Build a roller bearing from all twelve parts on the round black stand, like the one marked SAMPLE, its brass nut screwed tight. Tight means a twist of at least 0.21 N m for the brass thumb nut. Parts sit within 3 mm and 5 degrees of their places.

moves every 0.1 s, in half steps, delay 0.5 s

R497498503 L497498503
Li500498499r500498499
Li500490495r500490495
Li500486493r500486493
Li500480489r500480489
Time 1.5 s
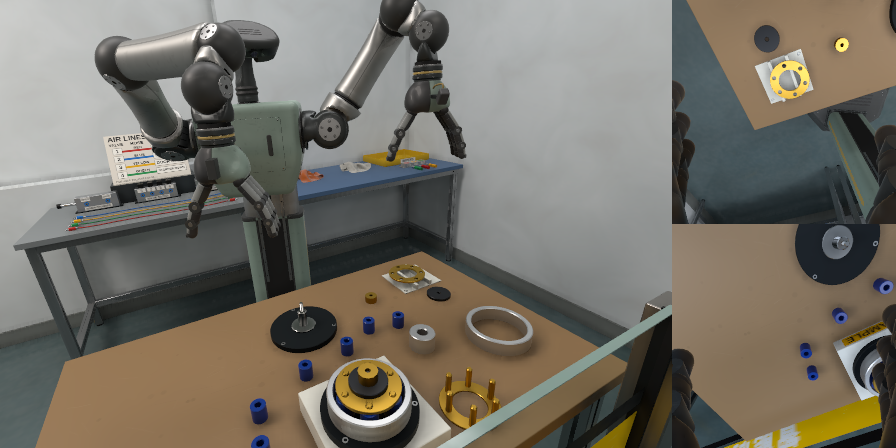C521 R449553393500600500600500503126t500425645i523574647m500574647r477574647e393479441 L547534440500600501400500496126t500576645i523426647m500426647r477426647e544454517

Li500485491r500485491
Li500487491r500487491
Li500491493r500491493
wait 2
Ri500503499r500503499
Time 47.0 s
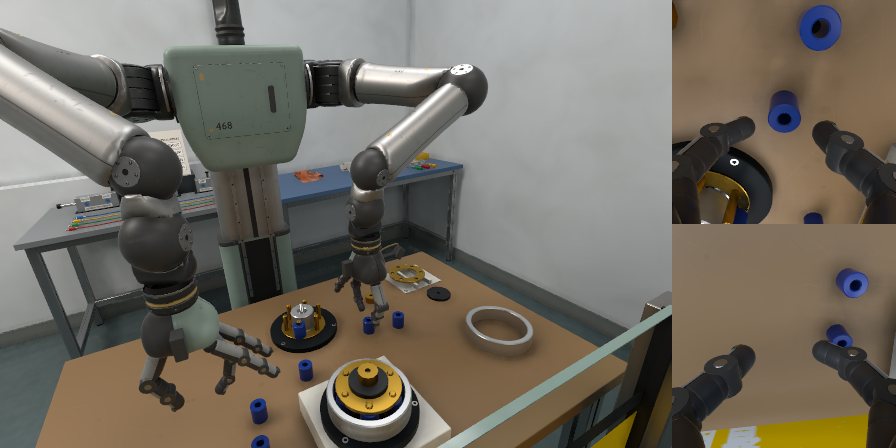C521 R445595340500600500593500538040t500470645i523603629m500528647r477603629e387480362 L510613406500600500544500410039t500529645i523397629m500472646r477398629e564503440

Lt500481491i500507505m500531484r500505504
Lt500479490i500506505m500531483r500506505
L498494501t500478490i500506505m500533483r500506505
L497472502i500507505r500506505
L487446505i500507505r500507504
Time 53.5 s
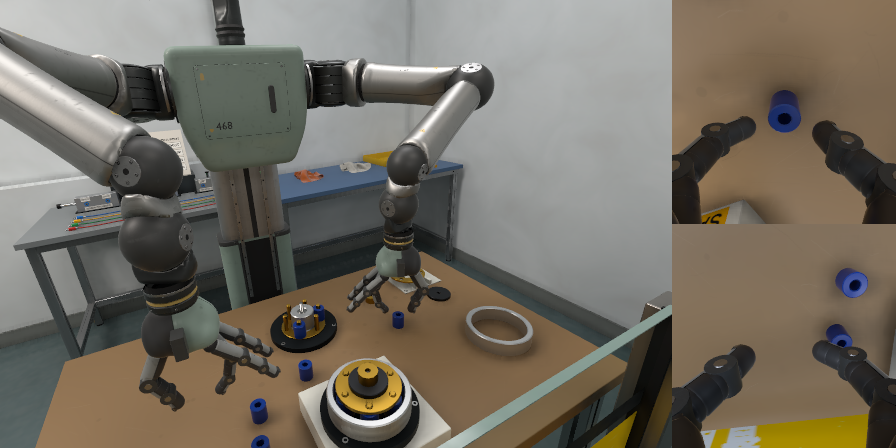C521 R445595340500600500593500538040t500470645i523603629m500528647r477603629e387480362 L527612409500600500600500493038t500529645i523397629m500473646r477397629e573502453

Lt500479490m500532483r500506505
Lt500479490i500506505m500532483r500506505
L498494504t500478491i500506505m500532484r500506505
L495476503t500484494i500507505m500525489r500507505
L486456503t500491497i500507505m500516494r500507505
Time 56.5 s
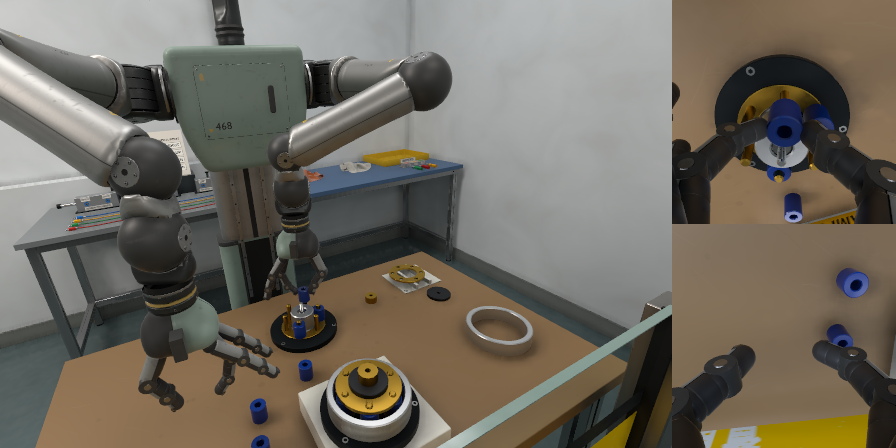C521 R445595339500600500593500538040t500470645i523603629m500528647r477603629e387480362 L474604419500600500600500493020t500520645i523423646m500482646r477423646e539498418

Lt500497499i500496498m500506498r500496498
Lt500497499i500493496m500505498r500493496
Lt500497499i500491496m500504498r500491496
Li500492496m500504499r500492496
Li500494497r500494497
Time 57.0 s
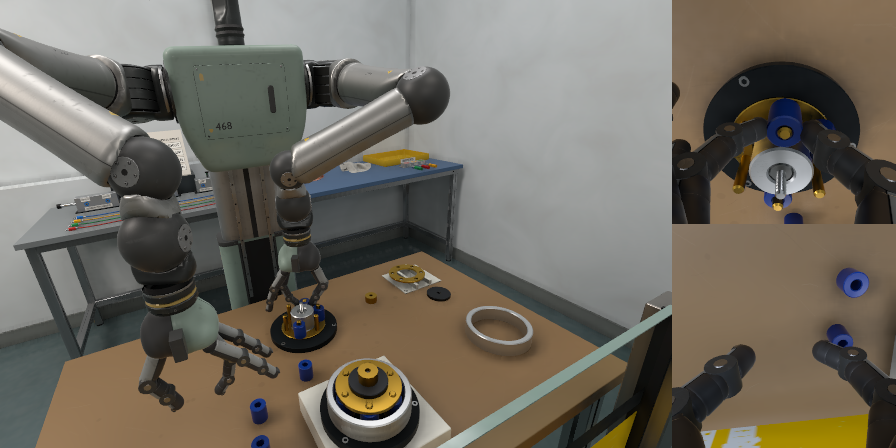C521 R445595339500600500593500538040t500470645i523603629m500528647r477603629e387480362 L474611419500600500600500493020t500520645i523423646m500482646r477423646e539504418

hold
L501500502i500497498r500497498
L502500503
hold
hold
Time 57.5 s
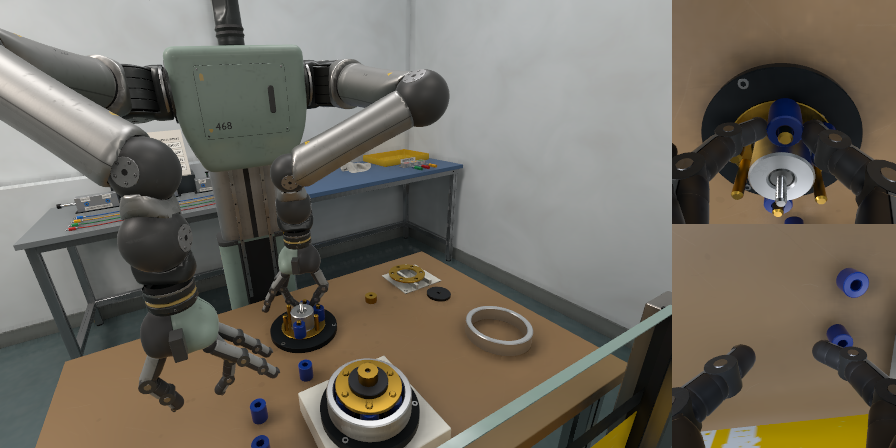C521 R445595339500600500593500538040t500470645i523603629m500528647r477603629e387480362 L474612419500600500600500493022t500521645i523413640m500481646r477413640e539504418

hold
R516498521500494500500 Lt500499499m500503499
R536498542500488500500 Lt500501500m500501500
R557500567500486500500e545500502 Lm500499500
R573504583500488500500e565506504 L501494502
R582514596500486500500e578512508 L503472501t500501500m500498500
R583522597500486500500 L512450500t500502500
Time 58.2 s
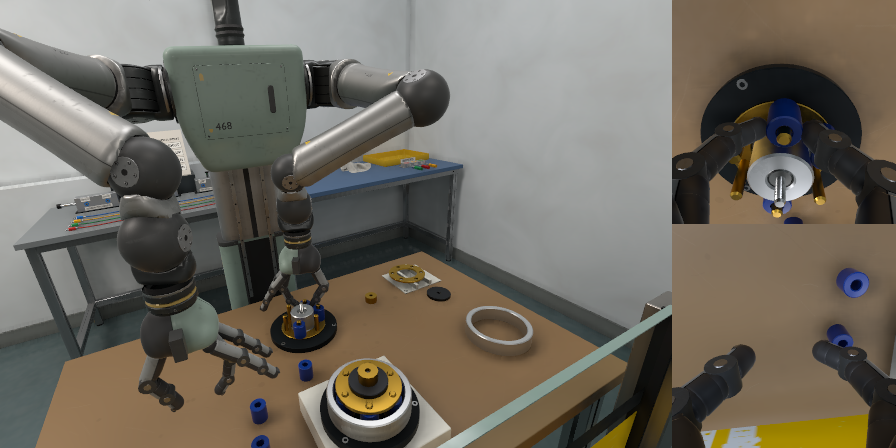C521 R445595340500600500593500538040t500470645i523603629m500528647r477603629e388480362 L474612419500600500600500493022t500521645i523410638m500481646r477410638e539504418

R581528594500486500500 L547442494m500498500e544442525
R571532584500486500500 L588446484t500502500i500494496m500498500r500494496e578438552
R554536561500486500500 L617460479i500491494r500491494
R533534537500488500500 L629478477i500491493r500491493
R512522516502492499500 L630492474i500494495r500494495
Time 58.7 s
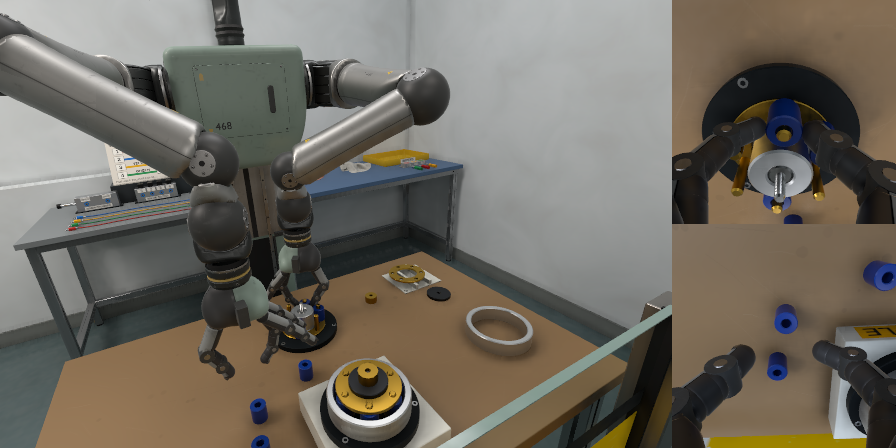C521 R463597359500600500587500550040t500470645i523603629m500528647r477603629e405483364 L475608419500600500600500493025t500522645i523410638m500480647r477410638e541500419

L629502472i500496496r500496496
R495498499499500498500 L630506474e551490577
L628506475e541488568
L632506473i500499499r500499499
L635508474e524514551
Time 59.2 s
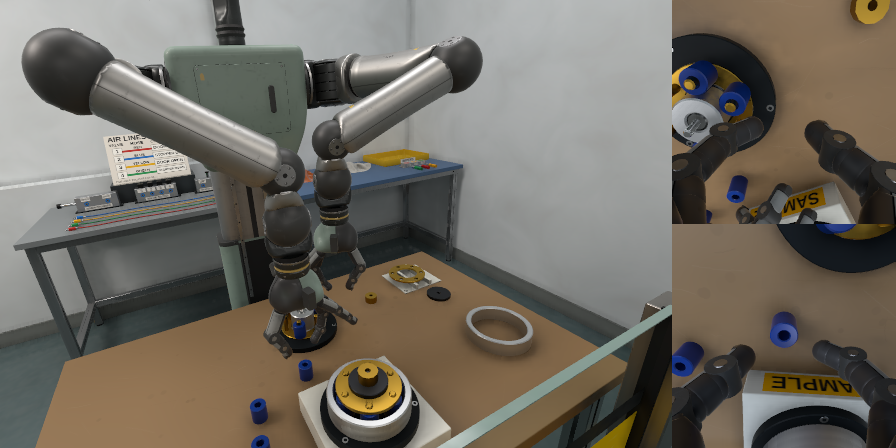C521 R478606376499600500580500560040t500470645i523603629m500528647r477603629e419490368 L502598413499600500600501493029t500524645i523401632m500477647r477401632e564489439

L631510476499500498500e520522544
L632508473
L623510473
L610516479
L583520485
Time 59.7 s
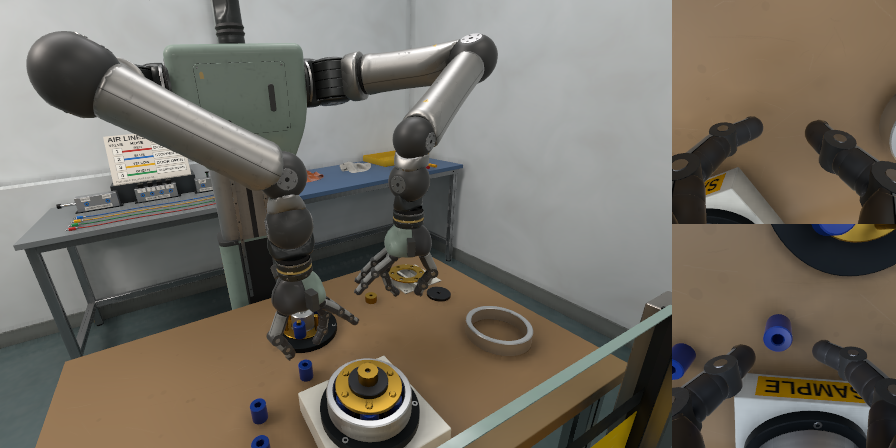C521 R478606376500600500580500560040t500470645i523603629m500528647r477603629e419490367 L538600406499600500600501493029t500524645i523398629m500477647r477398629e576488458

L550524490
L521516497
hold
hold
hold
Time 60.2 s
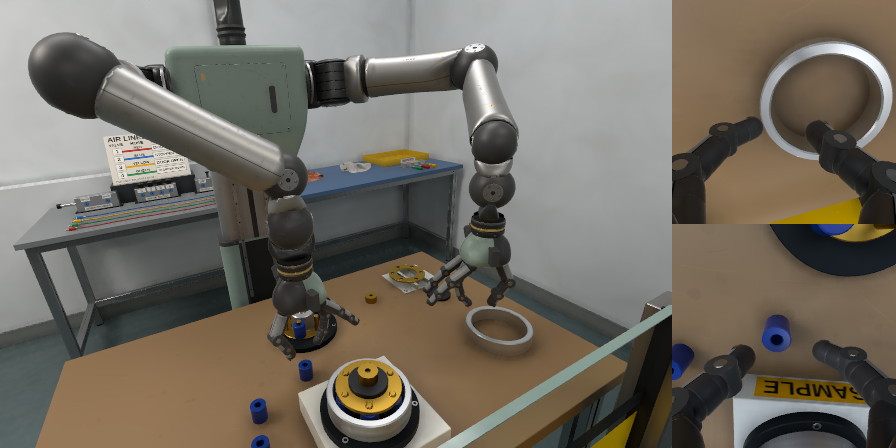C521 R478606375500600500580500560040t500470645i523603629m500528647r477603629e419490367 L572604398499600500600501493029t500524645i523398629m500477647r477398629e577492461

hold
hold
R497500502 L497498499
L495498499
R496500500
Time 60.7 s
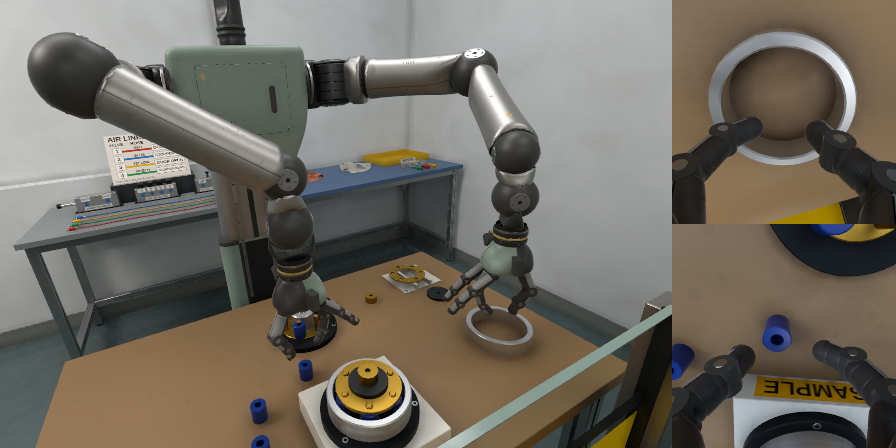C521 R478606375500600500580500560040t500470645i523603629m500528647r477603629e419490367 L577608398500600500600500493029t500524645i523398629m500477647r477398629e577493460

hold
hold
hold
R499512494
R498524485
R499526489
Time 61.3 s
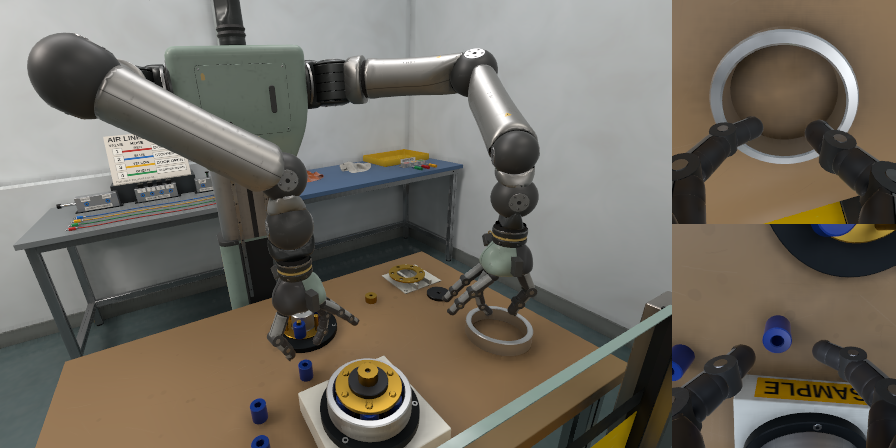C521 R478607375500600500580500560040t500470645i523603629m500528647r477603629e419490367 L576608397500600500600500493029t500524645i523398629m500477647r477398629e577493460

R498522497t500501500m500498500
R498520501t500505500m500495500
R498518501t500508500m500491500 L497496502
R498514501t500511500m500489500
R497508502m500493500
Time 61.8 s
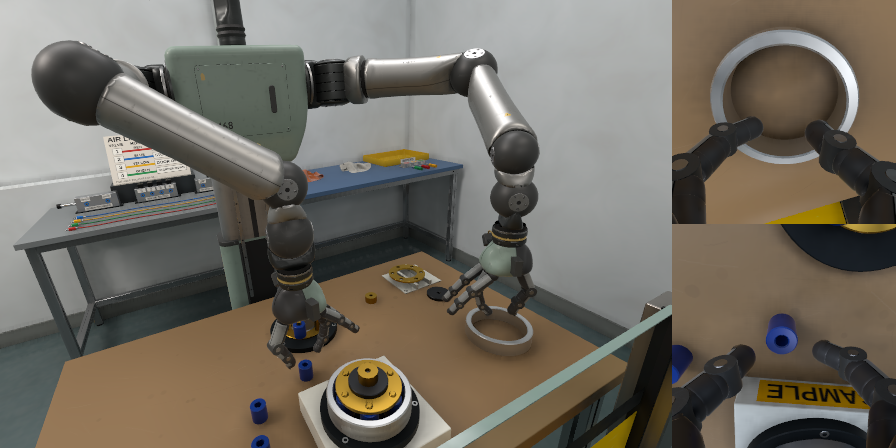C521 R478611373500600500580500560040t500470645i523603629m500528647r477603629e419493368 L576608397500600500600500493029t500524645i523398629m500477647r477398629e577493460

R497502502t500506499i500498502m500491497r500498502
Rt500513495i500494505m500479490r500494505
R498500501t500520491m500467483
R498500501t500521490i500494505m500468483r500494505
R498496501t500522490i500494505m500467483r500494505
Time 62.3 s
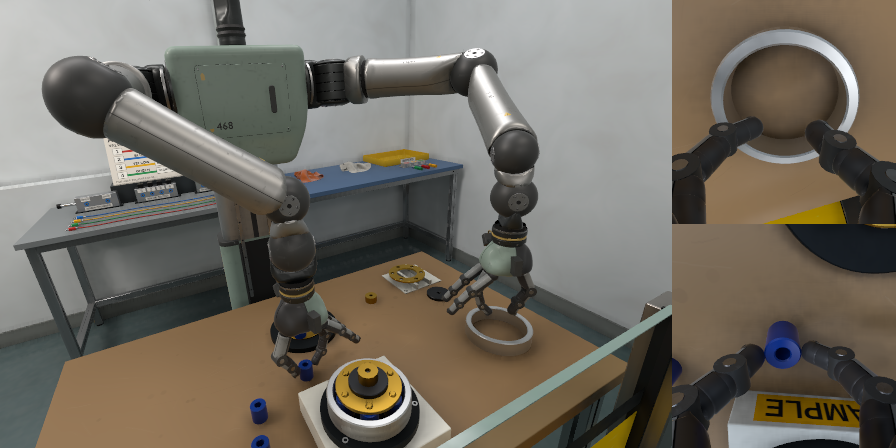C521 R478615373500600500580500560022t500479645i523603629m500519647r477603629e420496368 L576607397500600500600500493029t500524645i523398629m500477647r477398629e577493460

R497478502i500494505r500494505
R495458507500498500500i500493505r500493505e496470498
R486440529500492500500i500494504r500494504e492454498
R479430556500486500500e484448496
R472430576500482500500i500496502r500496502e488450500
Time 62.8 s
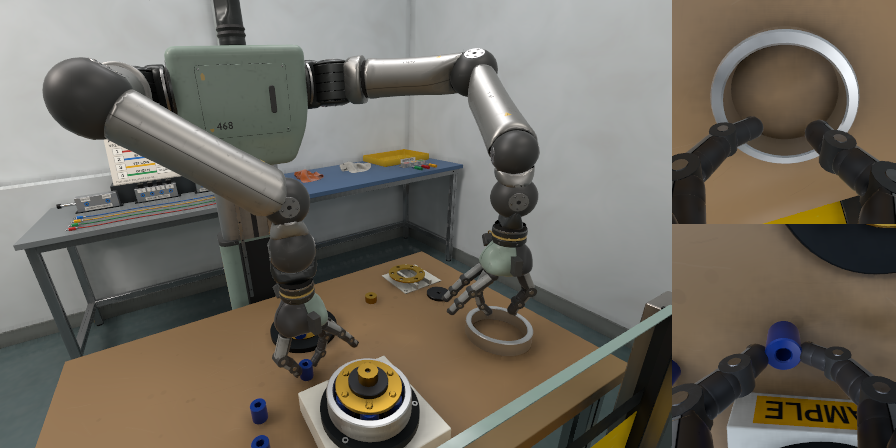C521 R478616373500600500580500560018t500481644i523596635m500517646r477596635e420496368 L576607397500600500600500493029t500524645i523398629m500477647r477398629e577493460

R467436591500482500500e495456503
R464448601501482502500i500496502r500496502e503466505
R463464604501482502500i500495502r500495502e514478508
R466494598500480500500e523500508
R471520581500482500500i500495502r500495502e531520510
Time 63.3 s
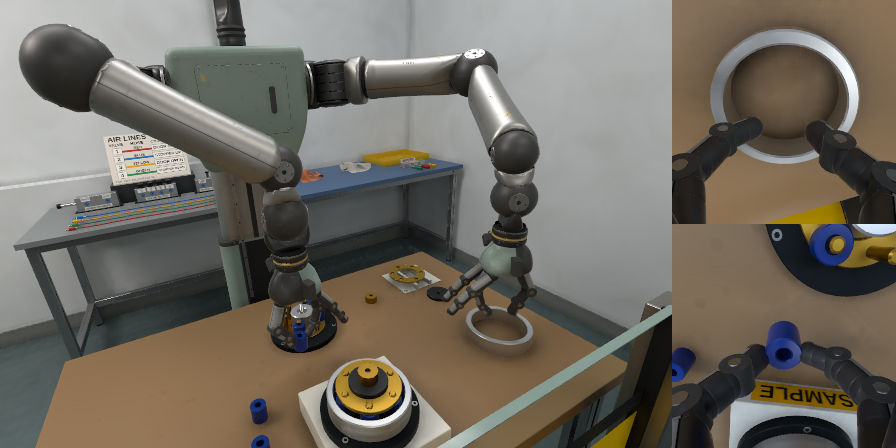C521 R475600384501600500574500567018t500481644i523587641m500517646r477587641e417484367 L576607397500600500600500493029t500524645i523398629m500477647r477398629e577494460

R480534553501484502500
R489536525501486502500
R495522507502490499500
R497508502502496499500
hold
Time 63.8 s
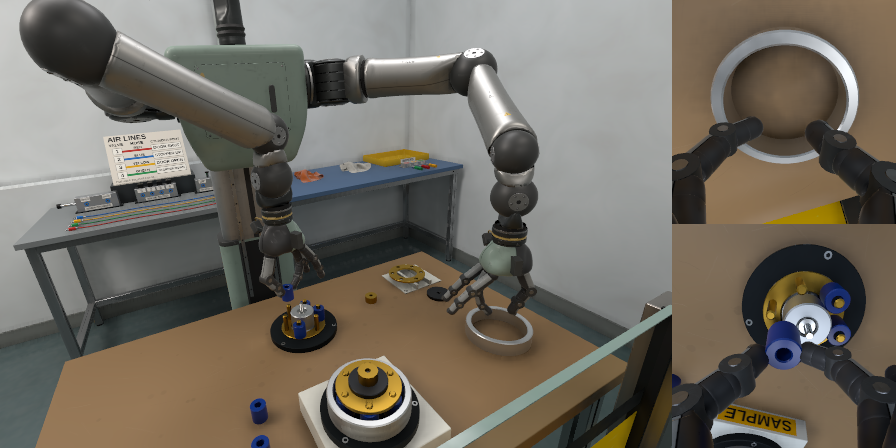C521 R467595409501600500561500579018t500481644i523581644m500517646r477581644e421481369 L576608397500600500600500493029t500524645i523398629m500477647r477398629e577494460

hold
R500504504
R501510506
R500512504
R498514501
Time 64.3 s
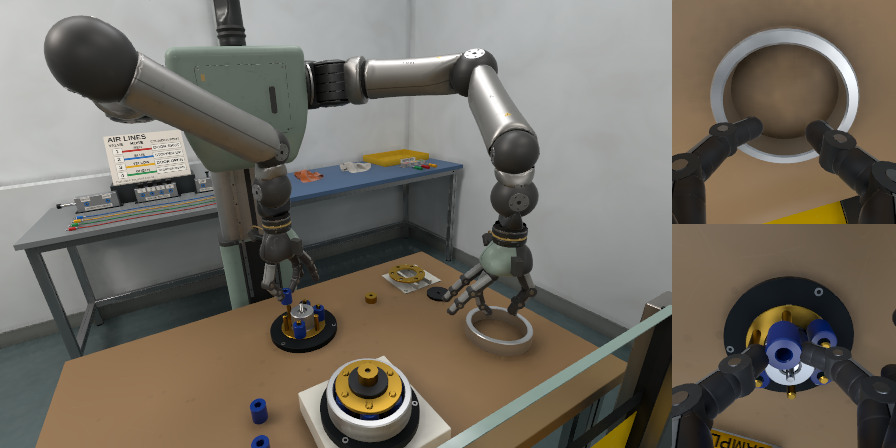C521 R466600412500600500556500583018t500481644i523579644m500517646r477579644e423485370 L576607397500600500600500493029t500524645i523398629m500477647r477398629e577494460

R497520502
R497528502
R498532501
R498532501t500519492i500498501m500471486r500498501
R498524501t500514495m500478491
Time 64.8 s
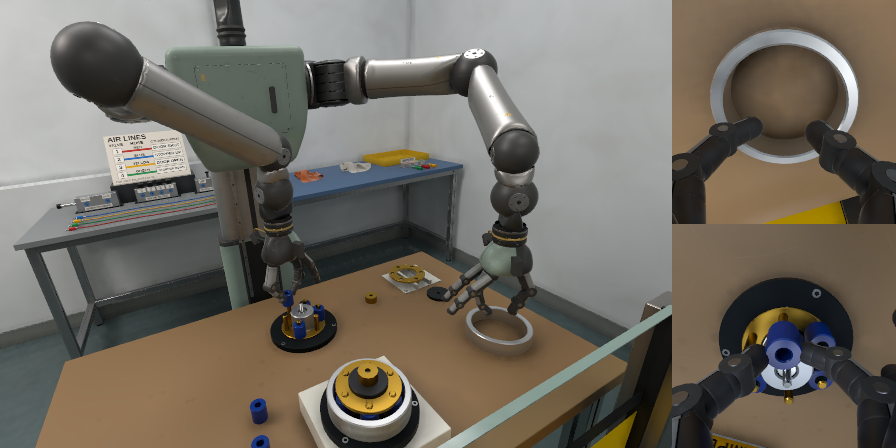C521 R466603413500600500556500583018t500481644i523579644m500517646r477579644e424487370 L576607397500600500600500493029t500524645i523398629m500477647r477398629e577494460

R497514502t500511496m500482493
R497506499t500508497m500486495
Rt500507498m500488496
Rt500506498m500490497
Rt500505499i500501500m500491498r500501500
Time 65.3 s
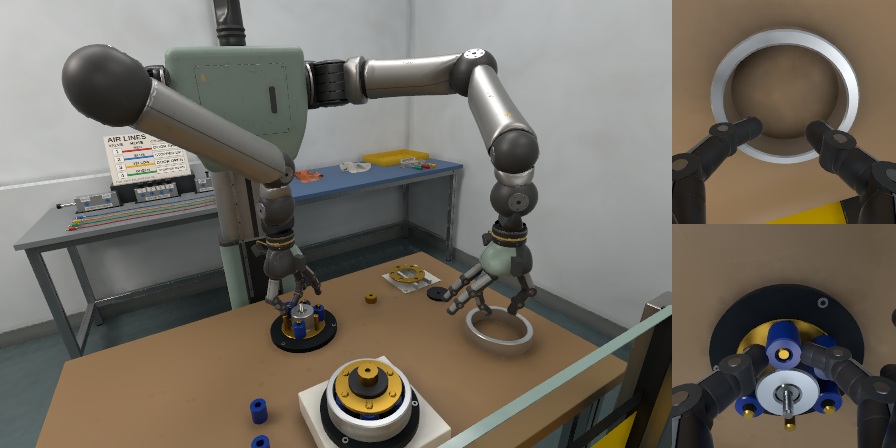C521 R466611413500600500556500583019t500481644i523578645m500517646r477578645e426494370 L576607397500600500600500493029t500524645i523398629m500477647r477398629e577494460

Ri500502499m500492498r500502499
Rt500503499m500494498
Rt500501499i500499500m500498499r500499500
Rt500500499m500500499
Rt500499500m500501500
hold
R497498502t500499500m500501500
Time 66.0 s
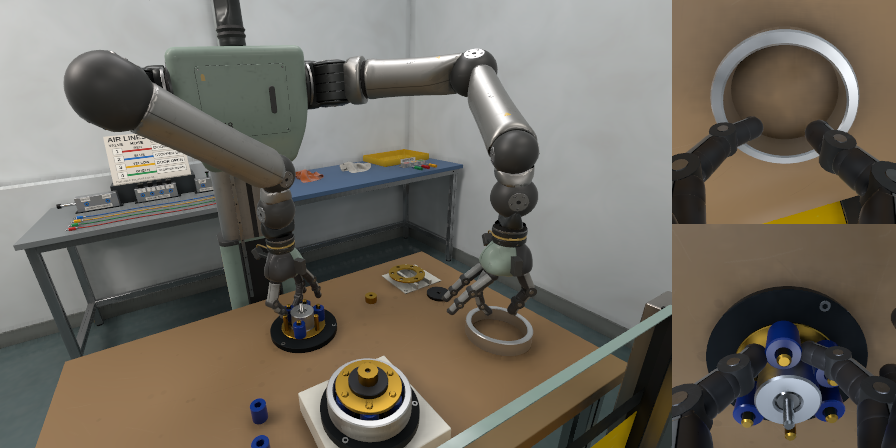C521 R466611413500600500556500583021t500479645i523579645m500518647r477579645e426494370 L576607397500600500600500493029t500524645i523398629m500477647r477398629e577494460

Rt500497500m500503500
hold
Rt500499500
Rm500502500
Rm500501500
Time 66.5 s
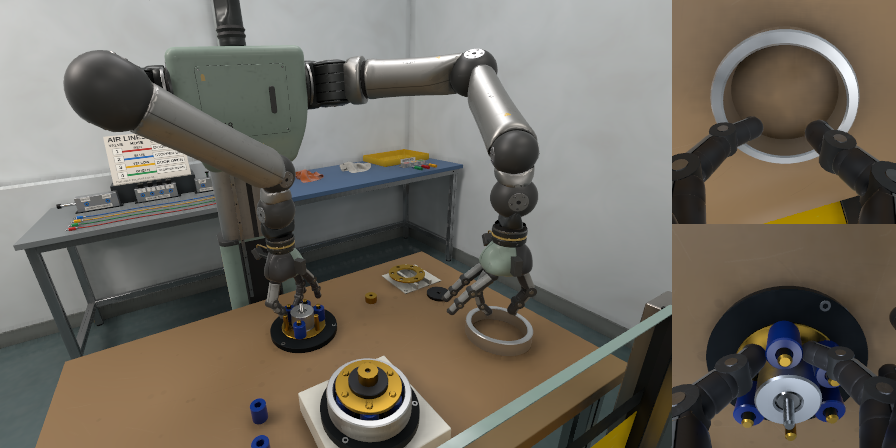C521 R466611413500600500556500583024t500478645i523577645m500520647r477577645e426494370 L576607397500600500600500493029t500524645i523398629m500477647r477398629e577494460

hold
R498494501t500499500m500501500
R497472499t500495500i500511495m500505500r500511495e497474499
R496448489i500514492m500505500r500514492e489456497
R494440450t500495500i500516490m500504500r500516490e462442485 Le498494492
R489446409i500515490r500515490
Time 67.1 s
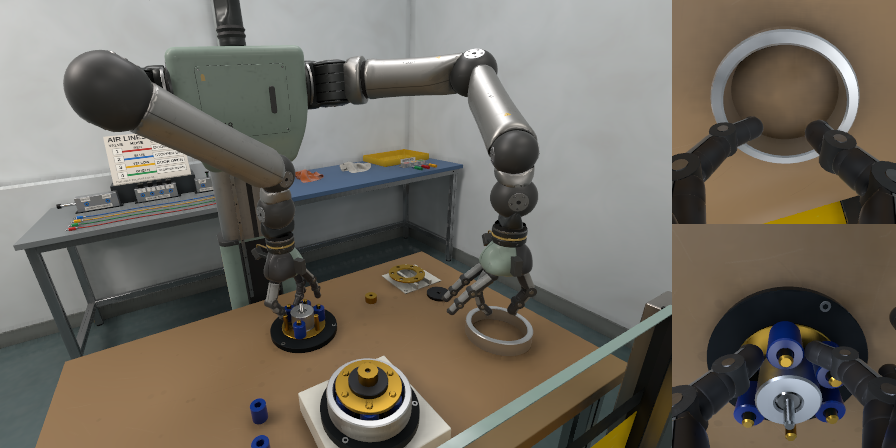C521 R466611413500600500556500583028t500476645i523577645m500522646r477577645e426494370 L576607397500600500600500493029t500524645i523398629m500477647r477398629e577494460

R488466378i500512492r500512492
R486494367
R489512364i500502498r500502498e451498487
R491524367i500502498r500502498e470508492
R491528372e477522492
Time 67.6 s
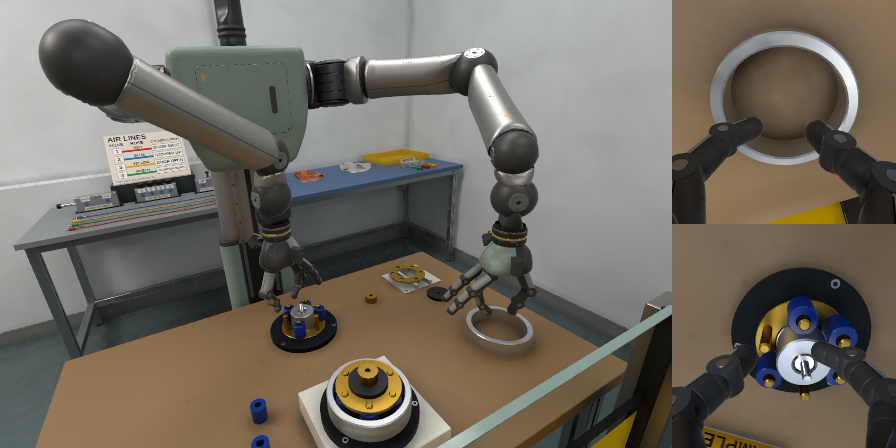C521 R466600402500600500556500583039t500471645i523595635m500527647r477595635e417483367 L576607397500600500600500493029t500524645i523398629m500477647r477398629e576492459

R489530380e479540491
R488532415i500503497r500503497e489540493
R493532447
R497518479i500503497r500503497
R498506497
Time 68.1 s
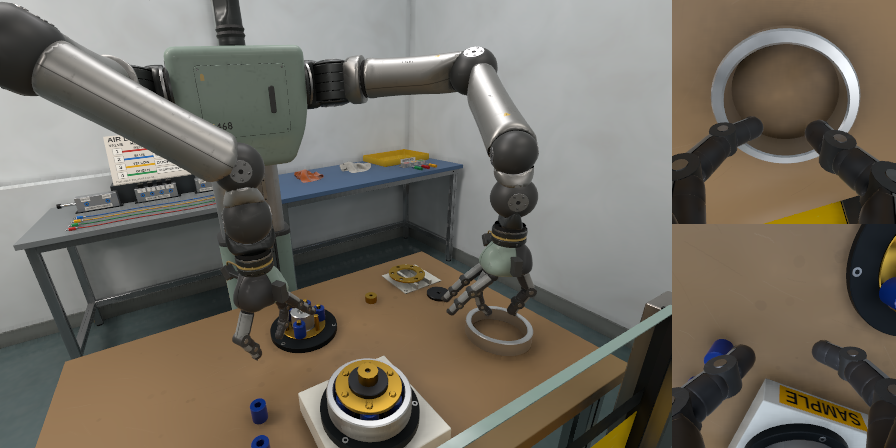C521 R462603366500600501556499583040t500470645i523600631m500528647r477600631e404483364 L576608397500600500600500493029t500524645i523398629m500477647r477398629e577493460

hold
hold
hold
hold
R497508502
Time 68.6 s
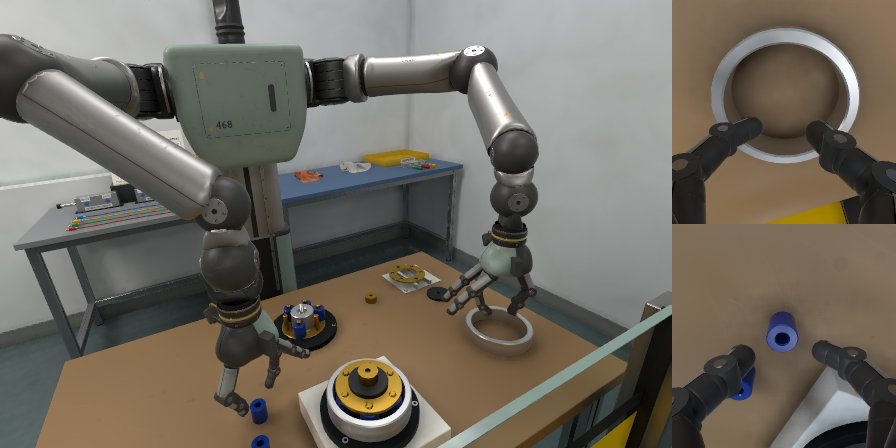C521 R461609352500600501556500583040t500470645i523600631m500528647r477600631e403490363 L576608397500600500600500493029t500524645i523398629m500477647r477398629e576492460

R497518502t500501500i500502498m500498500r500502498e499528498
R497524502t500505500m500495500e502532499
R496522500t500508500m500492500e505522501
R498516501499500498500t500511500m500490500
R497510502t500511500i500503497m500490500r500503497
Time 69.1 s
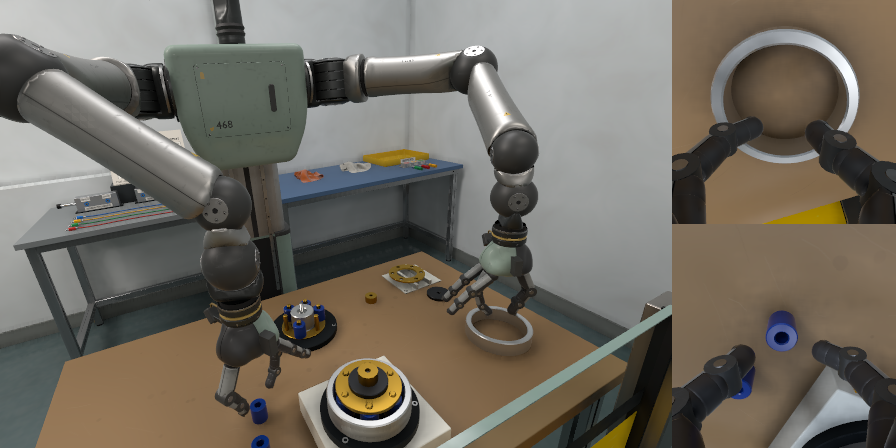C521 R461610352500600500556500583040t500470645i523600631m500528647r477600631e404490363 L576607397500600500600500493029t500524645i523398629m500477647r477398629e576492460

R498502501t500505498i500502498m500491497r500502498
Rt500512495i500499500m500480491r500499500
Rt500519491i500497502m500469483r500497502
Rt500521490i500495504m500468483r500495504
R497496502t500522490i500496503r500496503
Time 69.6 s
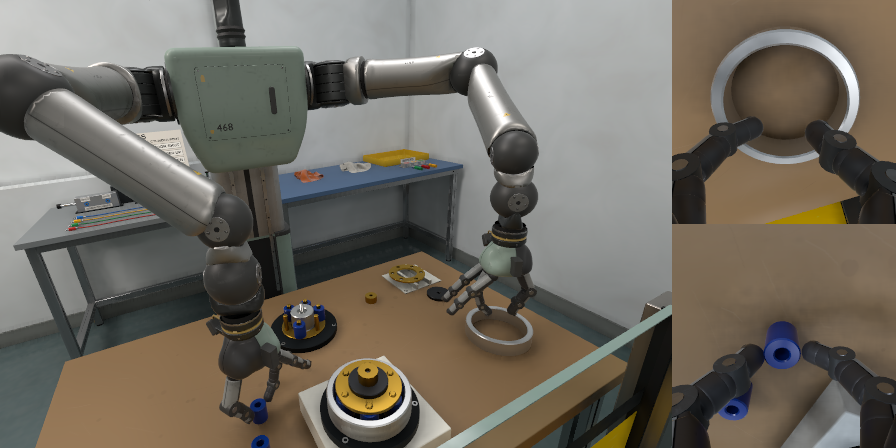C521 R461615352500600500556500583022t500479645i523599632m500519647r477599632e403495363 L576607397500600500600500493029t500524645i523398629m500477647r477398629e577493460

R496478505i500497502r500497502
R498458513500494500500t500521491
R500448544500474500500
R503450581500456500500
R507454604500448500500e517456506
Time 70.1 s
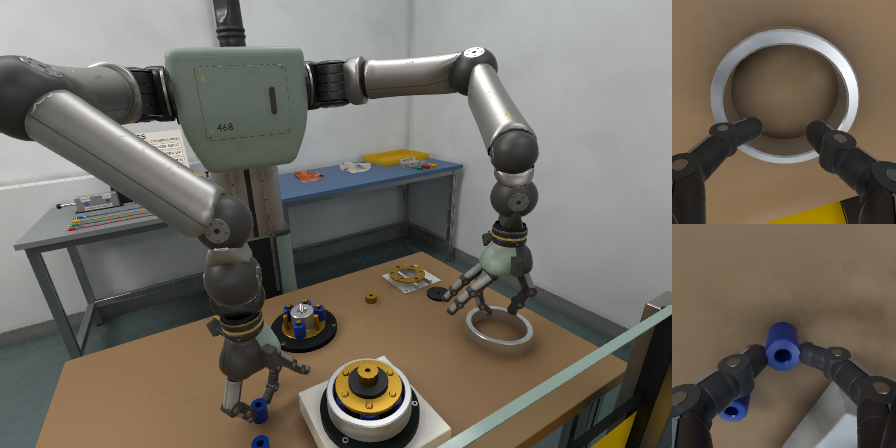C521 R461616352500600500556500583018t500481644i523592638m500517646r477592638e403495363 L576607397500600500600500493029t500524645i523398629m500477647r477398629e577493460

R506460614500444500500
R506466619498444501500i500502499r500502499
R506472619500446500500
R507480616500446500500e554482518
R504492604501444502500e560490521
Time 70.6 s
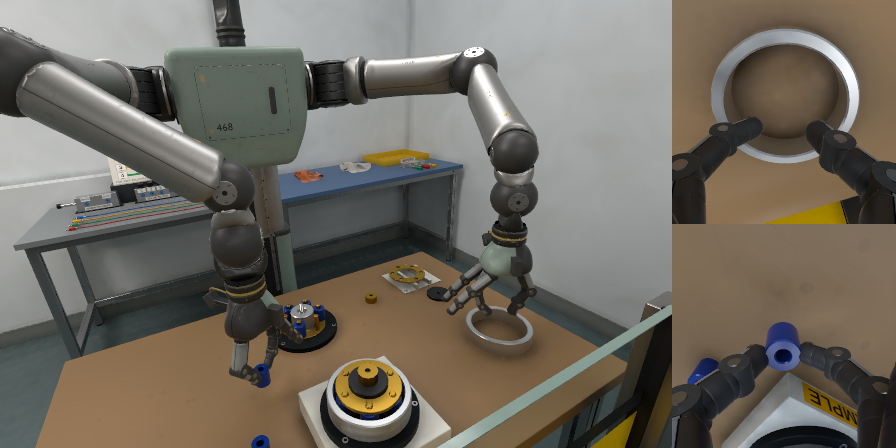C521 R462604367501600500531500595018t500481644i523587641m500517646r477587641e403485363 L576607397500600500600500493029t500524645i523398629m500477647r477398629e577493460

R503508574501446502500e548502516
R502518547502450499500e535510512
R499514519502470499500
R496504505500488500500
R497500502500498500500
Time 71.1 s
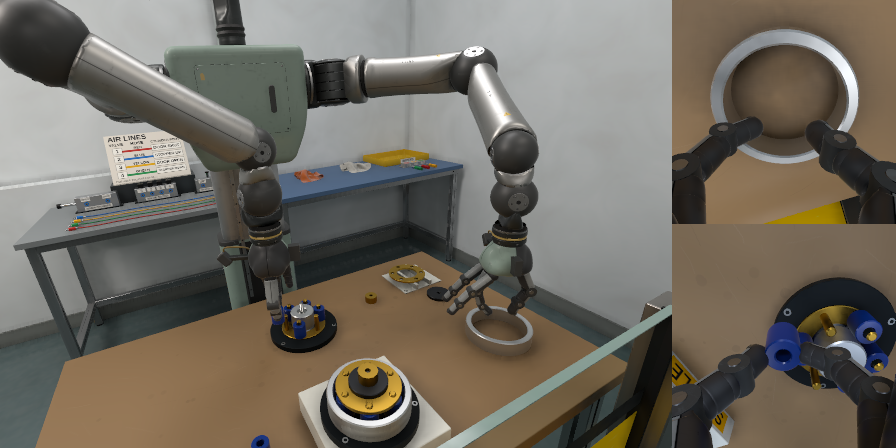C521 R465598398500600499479501598018t500481644i523588640m500517646r477588640e416479367 L576607397500600500600500493029t500524645i523398629m500477647r477398629e576493460

hold
hold
hold
R498504501500502500500
R499508503
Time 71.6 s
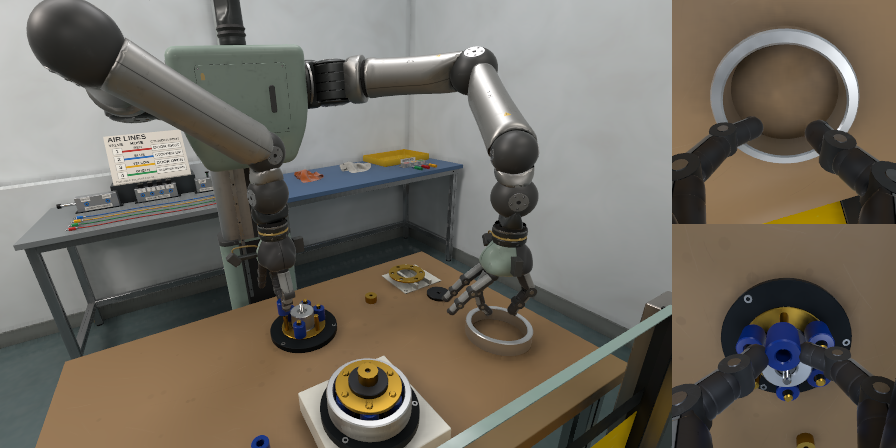C521 R465600404500600500456500590018t500481644i523589640m500517646r477589640e421480369 L576607397500600500600500493029t500524645i523398629m500477647r477398629e576493459

R499510503
R498512501
R498522501
R498528501
R497532499
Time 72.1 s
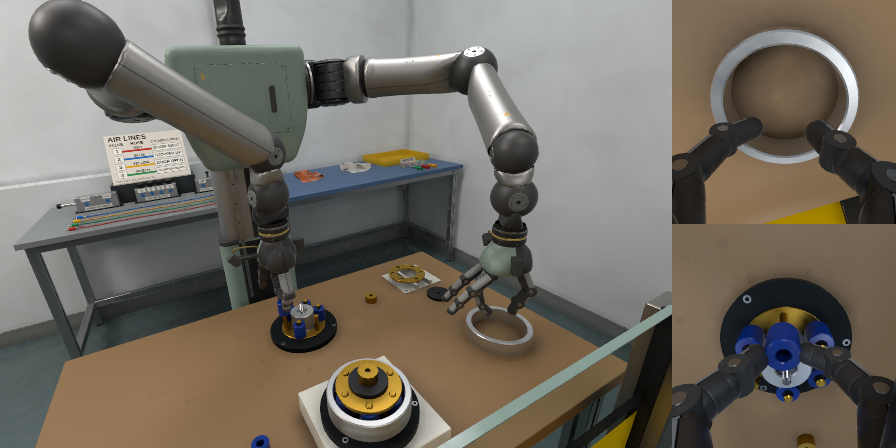C521 R466601404500600500457500590018t500481644i523589640m500517646r477589640e421481369 L576607397500600500600500493029t500524645i523398629m500477647r477398629e576493460

R497530499t500519492m500471486
R498522501t500515495m500477490
R498516501t500512496m500481493
Rt500510497m500484494
Rt500508497m500486495
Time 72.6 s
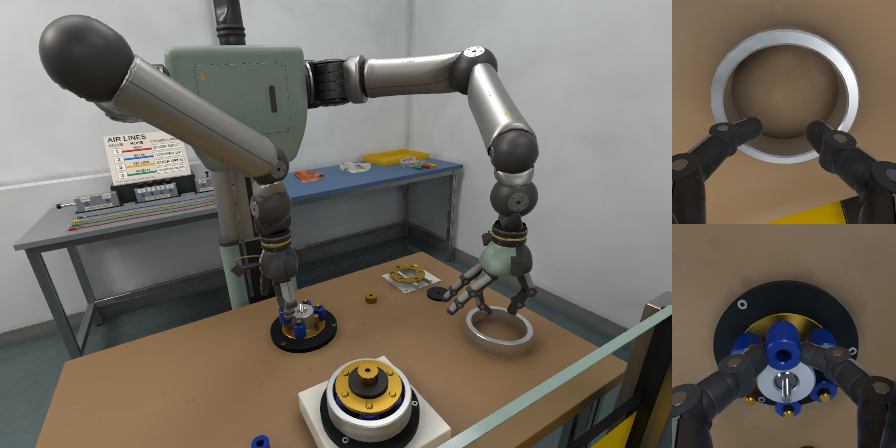C521 R466608404500600500457500590018t500481644i523589640m500517646r477589640e423486369 L576607397500600500600500493029t500524645i523398629m500477647r477398629e576493460

Rt500507498m500488496
Rt500506498m500490497
Rt500504499m500493498
Rt500501499m500497499
Rt500499500m500499500
